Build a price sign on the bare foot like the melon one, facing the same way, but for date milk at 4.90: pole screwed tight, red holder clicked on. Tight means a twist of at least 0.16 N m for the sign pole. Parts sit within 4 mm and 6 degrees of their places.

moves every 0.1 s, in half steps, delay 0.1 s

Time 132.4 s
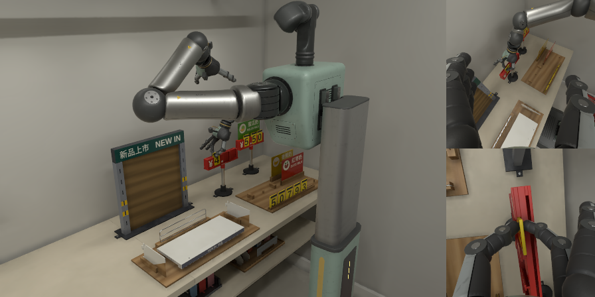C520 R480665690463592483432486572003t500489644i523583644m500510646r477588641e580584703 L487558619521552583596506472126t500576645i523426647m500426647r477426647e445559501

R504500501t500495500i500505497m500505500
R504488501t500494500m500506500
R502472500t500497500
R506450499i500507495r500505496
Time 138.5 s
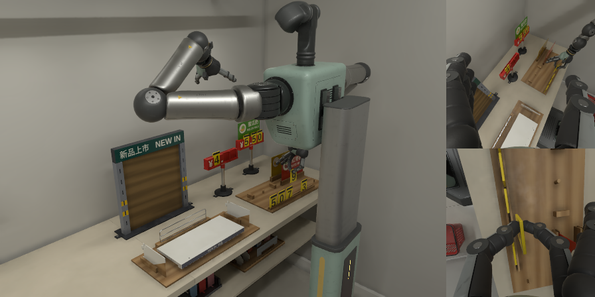C520 R576683683466593488436486575000t500492644i523588640m500507646r477588640e658566689 L487558619521552583596507472126t500576645i523426647m500426647r477426647e445559502

R412438518i500495503r500494503
R406448519500498500500i500495502r500495503
R403452521r500495502
R404452519e433526540
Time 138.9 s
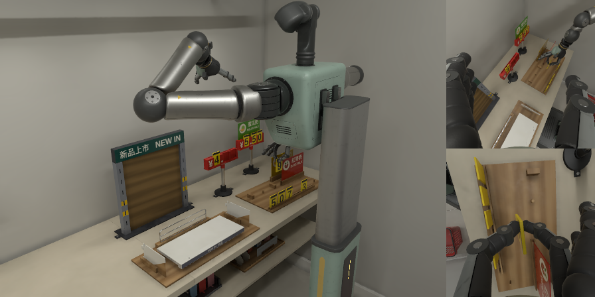C520 R554670689466593488435486574000t500492644i523581643m500507646r477580644e649572695 L487558620521552583596506472126t500576645i523426647m500426647r477426647e445559502

R404450519500498500500i500496502
R405450521r500498501
R406452517500498500500
R404450519
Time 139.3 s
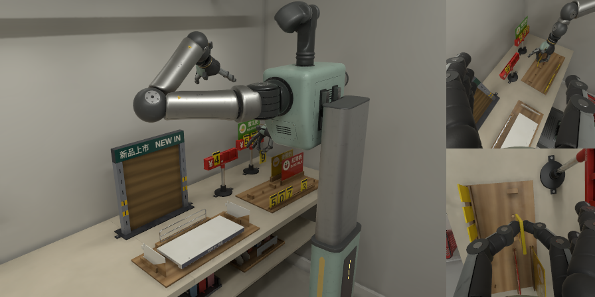C520 R536661693466593488434486573000t500492644i523578645m500507646r477578645e633576703 L487558619521552583596506472126t500576645i523426647m500426647r477426647e445559502

R406450519500498500500
R406450519
R406452519e404492517
R406452519502498502500
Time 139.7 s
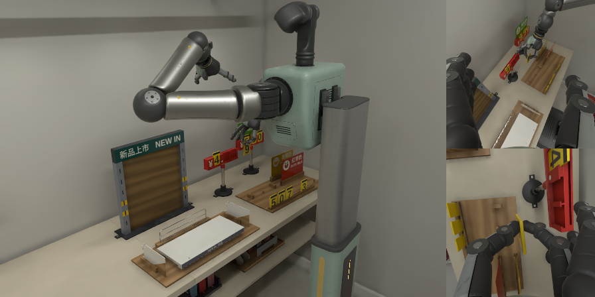C520 R513649698467593487433486573000t500492644i523578645m500507646r477577645e613576707 L487558619521552583596506472126t500576645i523426647m500426647r477426647e445559502

R412454518
R420460517
R433478515
R443498511500498500500
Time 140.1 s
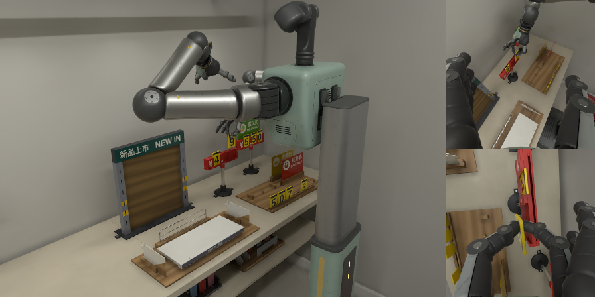C520 R497642702466593487432485572000t500492644i523578645m500507646r477577645e596574708 L487558619521552583596506472126t500576645i523426647m500426647r477426647e445559502

R468520507
R489532502
R500530500
R502520498
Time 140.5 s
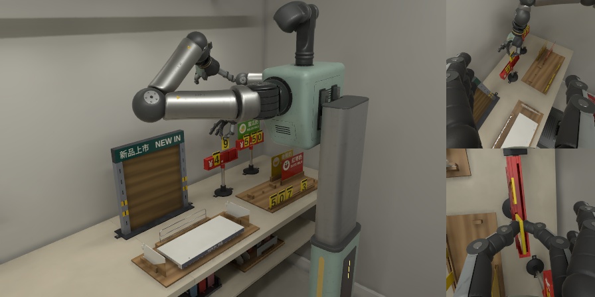C520 R492648703467593487432486571000t500492644i523578645m500507646r477577645e590576707 L487558619521552583596506472126t500576645i523426647m500426647r477426647e445559501

R504510499
hold
hold
hold
R500500498502500500500
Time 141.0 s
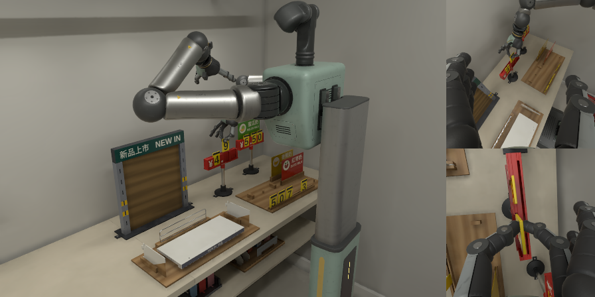C520 R493650703466593487432485571000t500492644i523578645m500507646r477577645e591577707 L487558619521552583596506472126t500576645i523426647m500426647r477426647e445559501

R497502495507502497500
R497504493507502497500
R499506496504500499500
R502510498
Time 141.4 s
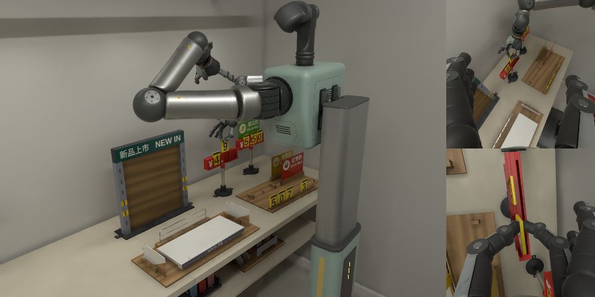C520 R492651702467594490432484572000t500492644i523578645m500507646r477577645e589577706 L487558619521552583596506472126t500576645i523426647m500426647r477426647e445559502

R502510498
R502510498
R502510498e496498499
R502510498
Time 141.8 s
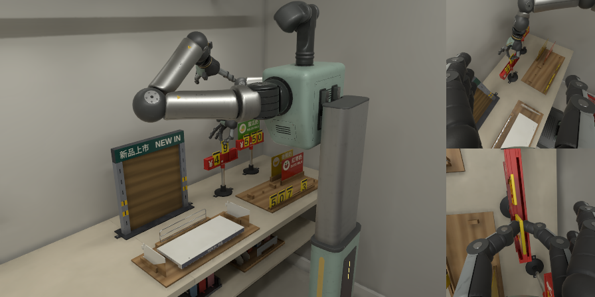C520 R492653702468594491432484571000t500492644i523578645m500507646r477577645e589578706 L487558619521552583596506472126t500576645i523426647m500426647r477426647e445559502

R502508498
R502508498
hold
hold
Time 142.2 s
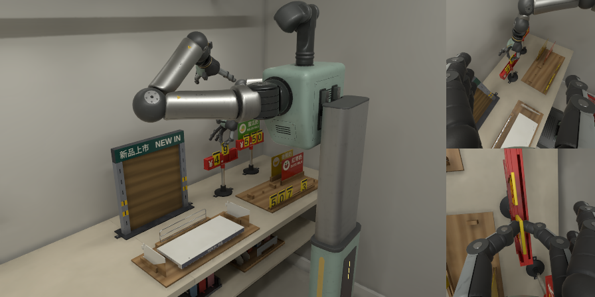C520 R492655702468594491432484571000t500492644i523578645m500507646r477577645e589578706 L487558619521552583596506472126t500576645i523426647m500426647r477426647e445559502

hold
hold
hold
R504498499
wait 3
R502506498
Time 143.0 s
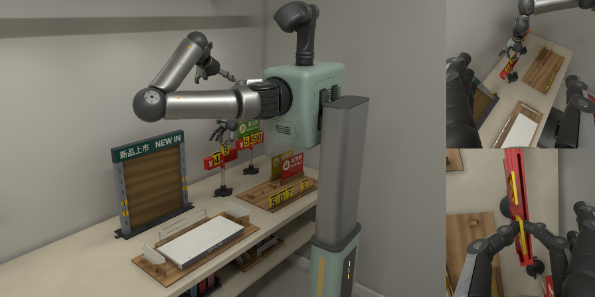C520 R492655702468594491432484571000t500492644i523578645m500507646r477577645e589578706 L487558619521552583596506472126t500576645i523426647m500426647r477426647e445559502

R502516498498502502500m500461472
R504524499
R504524499
R502524498
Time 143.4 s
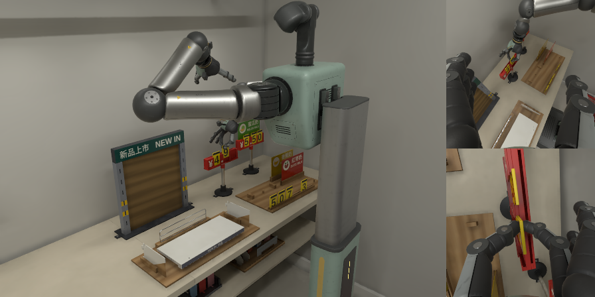C520 R492661702467594490432484572000t500492644i523578645m500507646r477577645e590581706 L487558619521552583596506472126t500576645i523426647m500426647r477426647e445559502

R502520498t500518490m500469480
R502516498t500506497m500488495
R502510498t500499500m500500501
R502504498m500501500
